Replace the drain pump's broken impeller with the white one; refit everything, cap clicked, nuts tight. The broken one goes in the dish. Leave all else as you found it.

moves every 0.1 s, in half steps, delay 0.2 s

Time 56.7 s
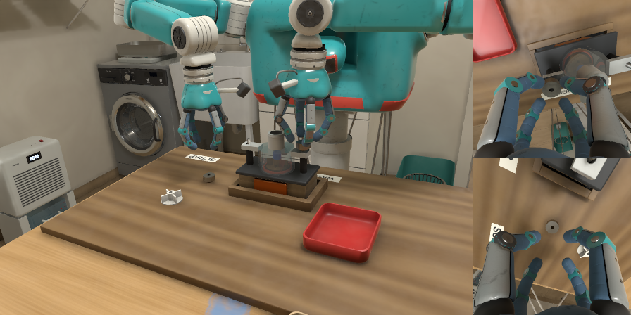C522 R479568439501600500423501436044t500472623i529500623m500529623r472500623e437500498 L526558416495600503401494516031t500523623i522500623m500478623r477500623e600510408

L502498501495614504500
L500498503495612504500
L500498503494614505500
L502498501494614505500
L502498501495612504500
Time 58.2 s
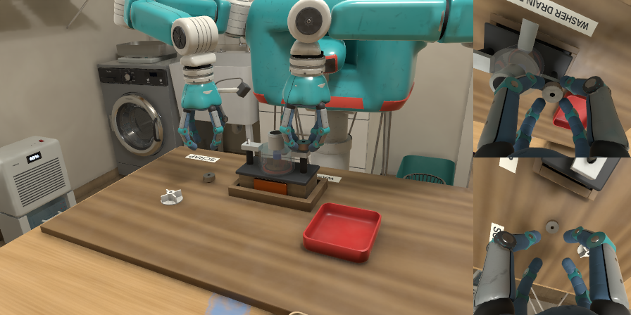C522 R479568439501600500423501436044t500472623i529500623m500529623r472500623e437500498 L526561416495600503579502561031t500523624i522500623m500478623r477500623e600512408

L502498501502498501500t500494500i495500500m500504500r505500500
Lt500494500i494500500m500506500r506500500
Lt500499499i494500499m500506499r501500499
L502498501500494500500t500497499i498500499m500502499r503500499
L502498501500476500500t500491495i490500494m500511494r512500494
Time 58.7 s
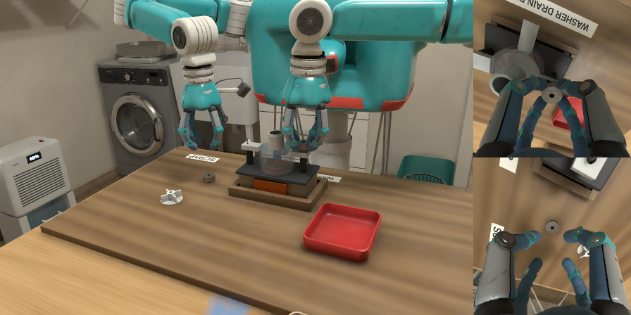C522 R479568439501600500423501436044t500472623i529500623m500529623r472500623e437500498 L526561416494600503579502561022t500517624i517500624m500482624r481500624e601513407

L502498501501450498500t500485492i483500490m500518490r519500490
L502496501502420497500i482500490r519500490
L502496501505398496500t500487493i483500491r517500491
L502496501505388496500t500487494
L502494501505384496500
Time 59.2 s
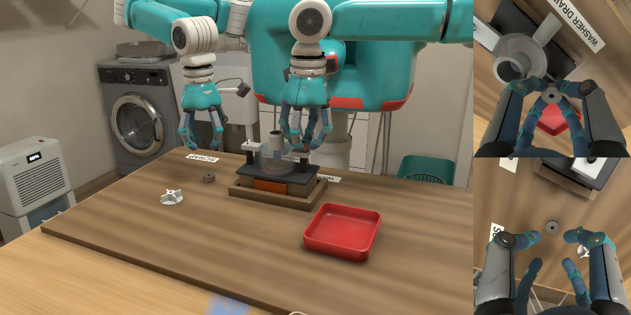C522 R479568439501600500423501436044t500472623i529500623m500529623r472500623e437500498 L526561416495600503534499594019t500516623i516500623m500483623r483500623e601513407

L502494501505386496500t500486493i482500490m500518490r518500490
L502496501505386496500t500485492i480500489m500520489r520500489
L502496501505386496500t500483490i478500487m500522487r522500487
L502494501505386496500t500482490i477500487m500523487r523500487
L502494501505384496500
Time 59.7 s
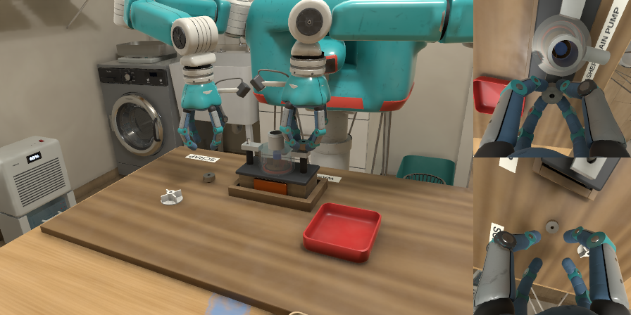C522 R479568439501600500423501436044t500472623i529500623m500529623r472500623e437500498 L526561416495600503433494574019t500516623i516500622m500483622r483500623e601512407

L503494502505384496500
L502494504505386496500
L500494503505386496500t500487493i484500492m500516492r517500491
L500494503505386496500
L500494503505384496500t500486493i483500491m500518491r518500490
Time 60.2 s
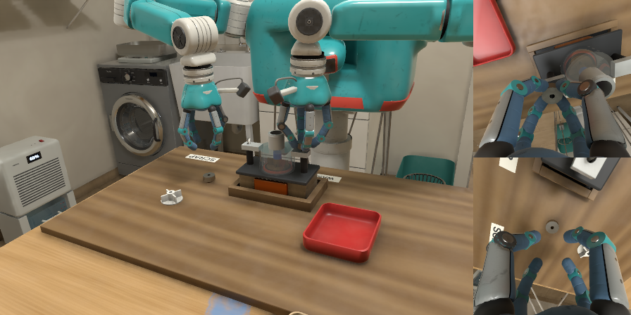C522 R479568439501600500423501436044t500472623i529500623m500529623r472500623e437500498 L526561416495600503401495487018t500516623i516500622m500483622r483500623e601512407

L500494503505386496500t500485492i481500489m500520489r521500489
L500492503505386496500t500483490i478500487m500522487r523500486
L500488503505386496500t500482490i477500487m500523486r524500486
L500488503505388496500
L500490503504408498500
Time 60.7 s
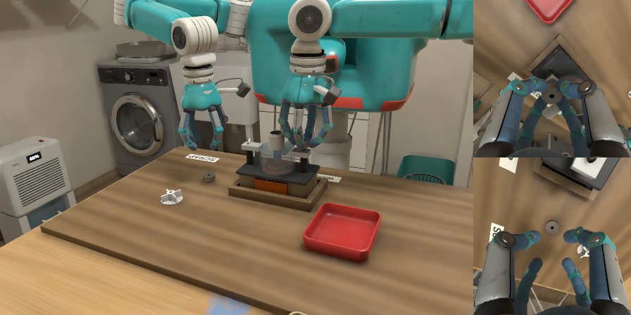C522 R479568439501600500423501436044t500472623i529500623m500529623r472500623e437500498 L526560416495600503475502403018t500515623i516500622m500483623r484500623e600511407

L500492503504434498500
L500492503501464498500t500485492i481500490m500520490r520500489
Lt500487494i484500492m500517492r517500491
hold
hold
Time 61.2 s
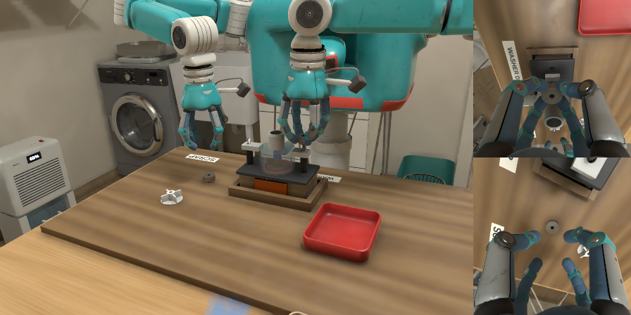C522 R479568439501600500423501436044t500472623i529500623m500529623r472500623e437500498 L526558416495600503526504404019t500515623i516500623m500483623r483500623e600510407

R510488497499526502500 L502482501t500487493
R520476493499556502500 L508470503500498500500
R531466488498580499500 L522476507500492500500
R535460486498594499500 L539494511500488497500
R536460485500600500500e528468479 L558520516500482497500
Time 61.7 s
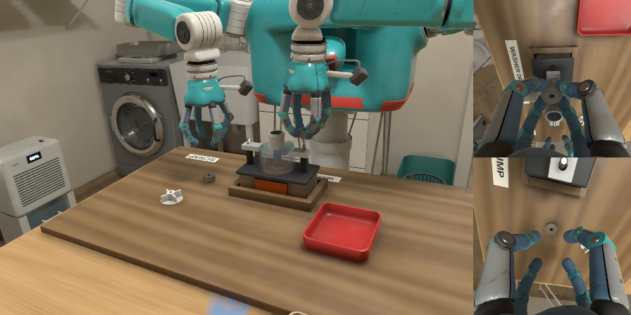C522 R483564438500600500405500468044t500472623i529500623m500529623r472500623e440497495 L528555417495600503528504404019t500515623i516500623m500483623r483500623e602508407

R539462484500602500500 L571544518500476497500
R539468484497604500500 L577564520499474494500
R536474485497602500500 L572574521499476494500
R535478483498602499500 L566574519498476496500
R538480486500602500500e537474480 L562570517498478496500
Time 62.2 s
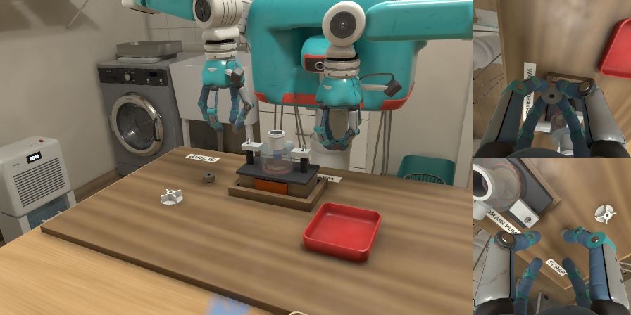C522 R493555433500600499419500558044t500472623i529500623m500529623r472500623e448490490 L546568421498600501548502412019t500515623i516500623m500483623r483500623e617513405

R538484486500604500500 L548562513500484497500
R536486485498604499500 L527550510500492500500
R536490485498602499500 L511538506500496500500
R536490485497602500500 L503528502
R536492485499604502500 L502514501
